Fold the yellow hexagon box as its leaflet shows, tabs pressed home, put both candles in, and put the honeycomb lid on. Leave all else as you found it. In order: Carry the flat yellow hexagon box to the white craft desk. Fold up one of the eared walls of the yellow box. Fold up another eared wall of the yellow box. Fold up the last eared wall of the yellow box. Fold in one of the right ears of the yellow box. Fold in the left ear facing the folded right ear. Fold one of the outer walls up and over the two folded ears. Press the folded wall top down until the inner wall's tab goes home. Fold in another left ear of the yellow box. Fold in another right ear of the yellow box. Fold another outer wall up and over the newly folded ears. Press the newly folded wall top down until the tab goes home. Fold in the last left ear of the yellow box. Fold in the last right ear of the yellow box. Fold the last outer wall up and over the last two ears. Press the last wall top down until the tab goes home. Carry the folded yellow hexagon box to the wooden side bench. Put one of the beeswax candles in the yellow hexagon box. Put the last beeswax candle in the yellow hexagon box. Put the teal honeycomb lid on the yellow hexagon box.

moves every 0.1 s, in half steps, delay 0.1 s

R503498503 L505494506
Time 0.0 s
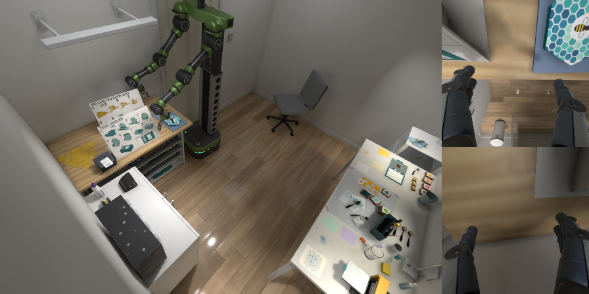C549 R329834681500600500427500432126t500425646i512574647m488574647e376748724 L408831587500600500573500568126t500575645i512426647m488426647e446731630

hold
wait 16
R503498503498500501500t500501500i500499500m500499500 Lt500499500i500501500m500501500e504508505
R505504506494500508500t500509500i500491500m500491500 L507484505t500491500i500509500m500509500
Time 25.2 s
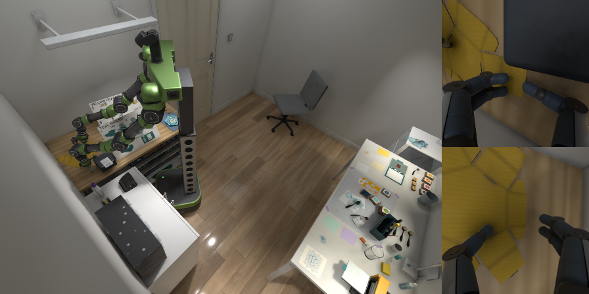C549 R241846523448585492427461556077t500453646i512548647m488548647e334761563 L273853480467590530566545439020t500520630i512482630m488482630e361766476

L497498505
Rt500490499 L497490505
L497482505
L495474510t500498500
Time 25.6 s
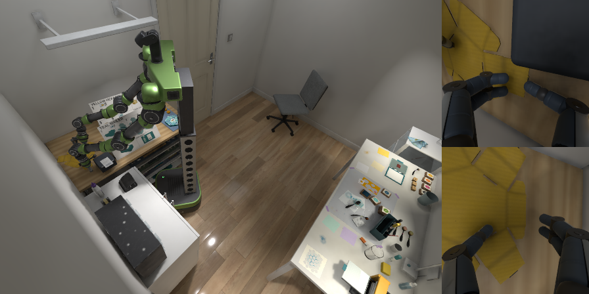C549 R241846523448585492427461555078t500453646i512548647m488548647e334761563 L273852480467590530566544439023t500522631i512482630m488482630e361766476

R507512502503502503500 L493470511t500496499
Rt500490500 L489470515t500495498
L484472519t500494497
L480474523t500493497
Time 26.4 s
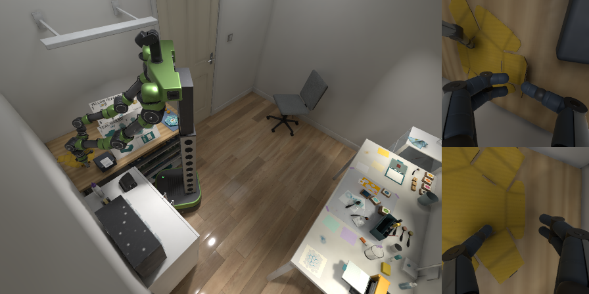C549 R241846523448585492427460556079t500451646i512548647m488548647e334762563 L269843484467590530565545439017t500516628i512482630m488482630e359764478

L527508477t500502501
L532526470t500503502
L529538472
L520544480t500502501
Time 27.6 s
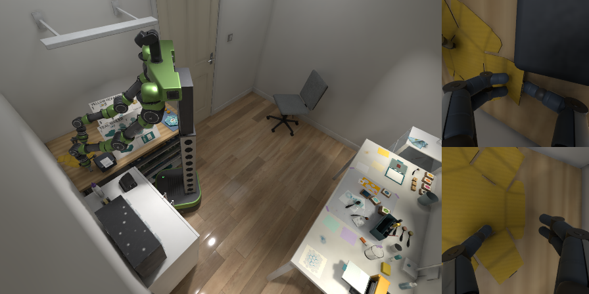C549 R241846523448585492427460556079t500451645i512548647m488548647e334762563 L272853481466589531565546439020t500519629i512482630m488482630e361766477

hold
hold
Rt500490500 L500500500
hold
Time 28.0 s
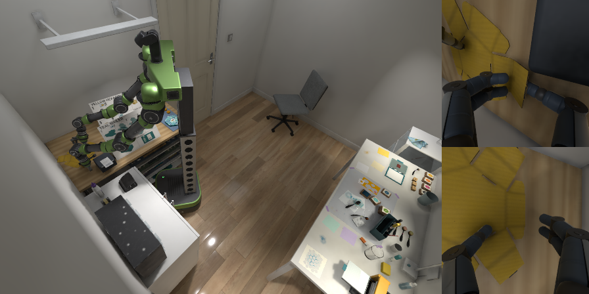C549 R241846523448585492427460556079t500451646i512548647m488548647e334762563 L271852483462586534563551441020t500519630i512482630m488482630e363767476

hold
L500498500501500502500t500496500i500503501m500503501
L500496500503500503500t500495500i500504501m500504501
L500496500t500495500i500505500m500505500
L498498501t500495500i500505500m500505500
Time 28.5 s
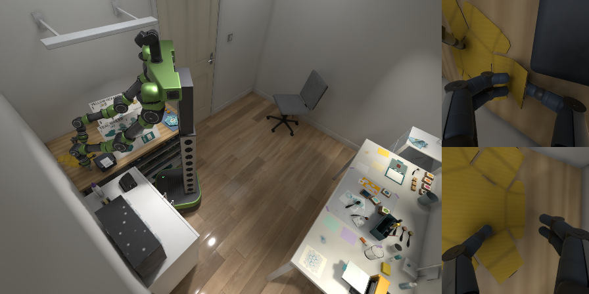C549 R241846523448585492427461556079t500451646i512548647m488548647e334762563 L270851483462586535562552441015t500516630i512484631m488484631e363767476

Rt500490499 L498498501t500495500i500505500m500505500
Lt500495500i500505500m500505500
L498498501t500495500i500505500m500505500
Lt500500499i500505500m500505500
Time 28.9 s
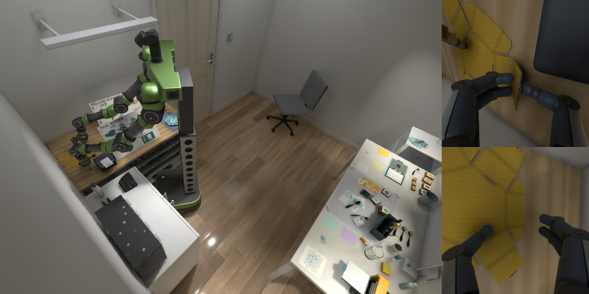C549 R241846523448585492427460556079t500451646i512548647m488548647e334762563 L270851483461585535562552442004t500511630i512490631m488490631e363767476

Lt500499499i500500499m500500499
Lt500497498i500501499m500501499
Lt500494497i500502498m500502498
Lt500494497i500503498m500503498
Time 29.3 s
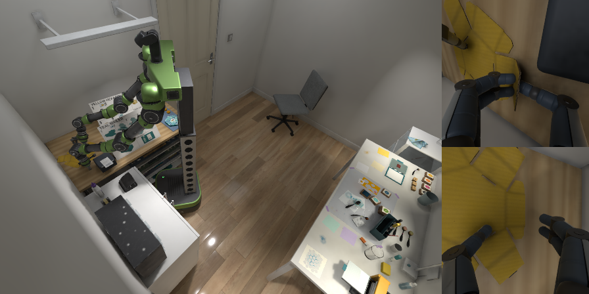C549 R241846523448585492427460556079t500451646i512548647m488548647e334762563 L270851483461585535562552442000t500509629i512492630m488492630e363767476

hold
R507512499t500490499 Li500504498m500504498
R507504499e499486496 L503490500e496486498
R507488499e499470496 L503474500e496470498
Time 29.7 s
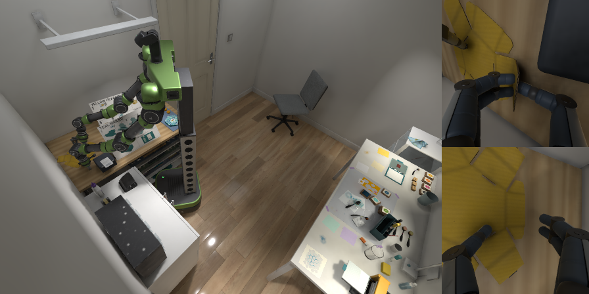C549 R241846523448585492427460556080t500451645i512548647m488548647e334762563 L270851483461585535562552442000t500507629i512492630m488492630e363767476

R507466499e500456497 L503454500e496454498
R506446500e503452497 L503440500501500502500e499448498
R507434502t500503501e503450500 L506434500e499446498
R507436502t500508501e499446498 L506438500e496444498
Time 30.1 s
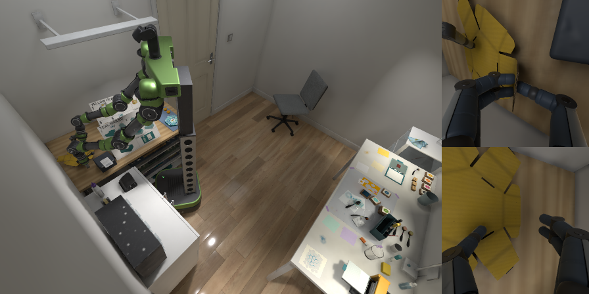C549 R241840523447585493427460556089t500442645i512548647m488548647e335757563 L269843483461585536562553442000t500507629i512493630m488492630e363762476

R504442502t500508501e493440498 L504444499e492440499
R503454500e486434496 L503456500e486436499
R501470502t500503500e485442495 L502470499e484446500
L503486500
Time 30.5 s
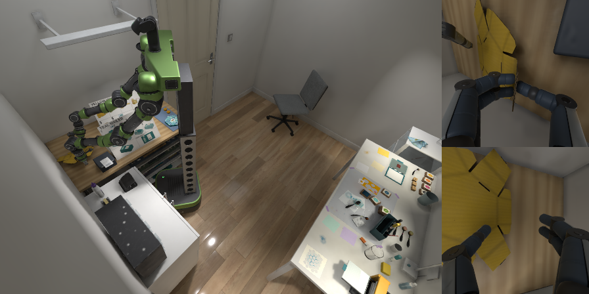C549 R242830523447585493428459556081t500450646i512548647m488548647e336748563 L270834483461585536562553442000t500507629i512493630m488492630e364753476

hold
hold
hold
hold
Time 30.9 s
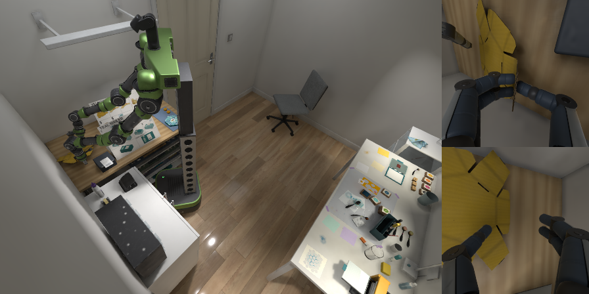C549 R241829523447585493428459556080t500451646i512548647m488548647e335744563 L270833483461585536562553442000t500507629i512493630m488492630e363749476

R506496500501498502500
R508490501507486502500 L503498500
R510484502513474502500 L503496500
R511478504518462506500 L503486503501500502500
R515474505522456507500 L505476509503500503500
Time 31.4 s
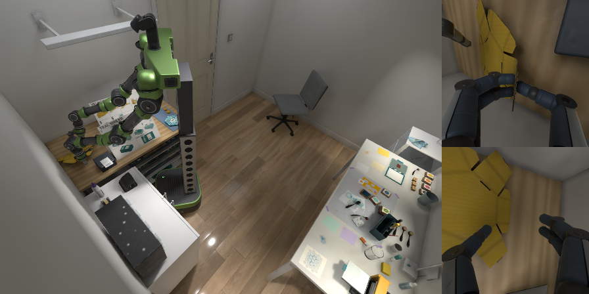C549 R242828523447584492424457549080t500451646i512548647m488548647e336745563 L270833483461585536562553442000t500507629i512493630m488492630e363749476

R518470508525452508500 L508466512504498505500
R519464510528448508500 L509460513507498505500
R519458510531444508500 L509456513507498505500
R522454510532442510500 L507454515507498505500
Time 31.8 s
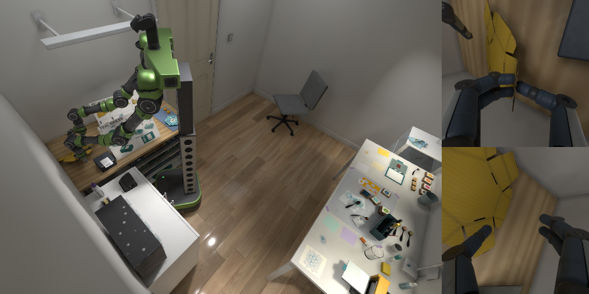C549 R244823524446583489417448518080t500451646i512548647m488548647e339748563 L270828485459583537561555444000t500507629i512493630m488493630e367753477

R525448510534438513500 L509452516507498508500
R528442511537436513500 L509448516507498508500
R532434512536434514500 L513446515508498509500
R536428511536434514500 L512442514508498509500
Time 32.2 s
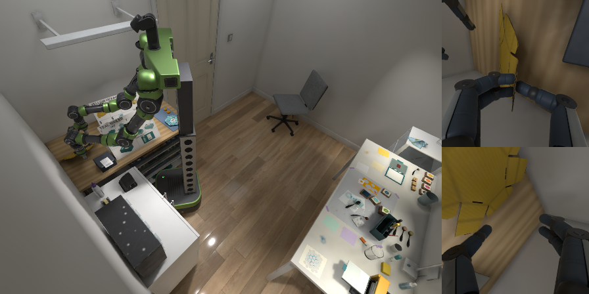C549 R248815526445582485422443476080t500451646i512548647m488548647e345752563 L271820488455580540560560447000t500507629i512493630m488492630e372756477

R544422512534432515500 L516442513509498508500
R552418511536430517500 L515440511508496509500
R559418513534428515500 L516440510509496511500
R564418516533426514500 L518438508509494511500
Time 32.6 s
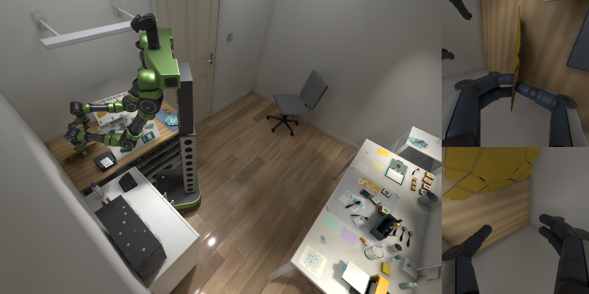C549 R255801528445581479446446435080t500451646i512548647m488548647e354758565 L273809490450576543557565451000t500507628i512492630m488492630e378759477

R569420520530426511500 L519440507509494511500
R575424523529426509500 L521440506509494511500
R577430529529428507500 L520442504508494509500
R580436534531430505500 L520442502508494509500
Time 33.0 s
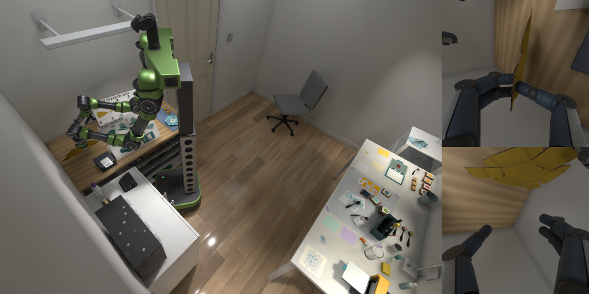C549 R267787531450581470486459410080t500451646i512548647m488548647e365764568 L276799491444570544555572456000t500507628i512492630m488492630e383762477

R579444540533432501500 L518444500508494509500
R577448544531436500500 L518446500508492509500t500497499
R573454548531440497500 L520448499507492508500
R570458551530444498500 L519452497505492509500
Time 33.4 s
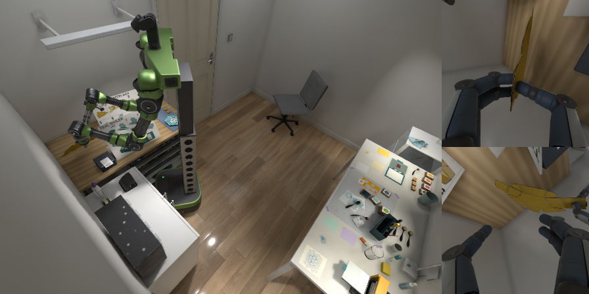C549 R281777537462587468526477406080t500451646i512548647m488548647e373767573 L279789492438565545552576462000t500507628i512492630m488492630e387764476

R566464552530446498500 L516454497505494509500
R561468550529450497500 L516458497505494506500
R553470547527456495500 L516460497505496506500
R546476542525464495500 L513466497504496505500
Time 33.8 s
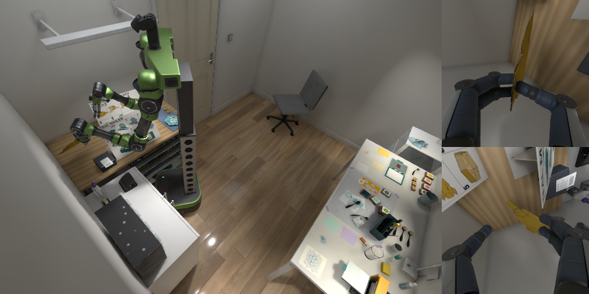C549 R292770546473593473556492417080t500451646i512548647m488548647e379769576 L282780491434560544550580467000t500507629i512492630m488492630e390765476

R530484529516476497500 L509478498
L506490500501498502500
hold
hold
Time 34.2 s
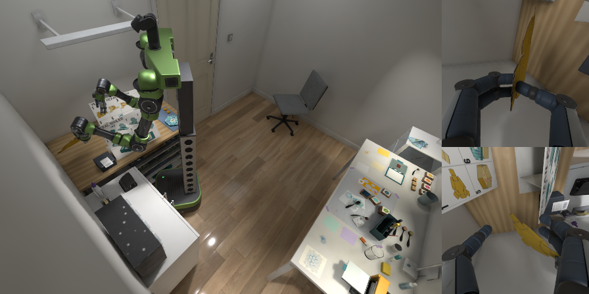C549 R298767552479596480569500428080t500451646i512548647m488548647e382770578 L283776490431558544549581469000t500507629i512492630m488492630e391766476

hold
hold
hold
L503498503
hold
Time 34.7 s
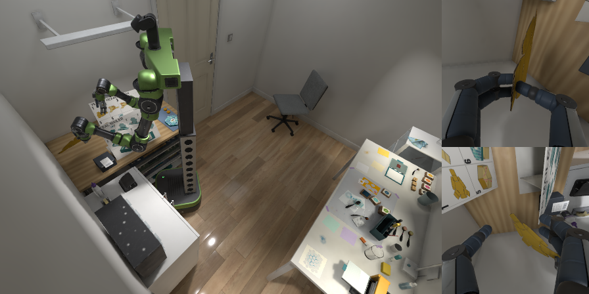C549 R298767552479596480569500428080t500451646i512548647m488548647e382770578 L283776491431558544549582469000t500507629i512492630m488492630e391766476

hold
L503498500
hold
hold
L513498494502498506500
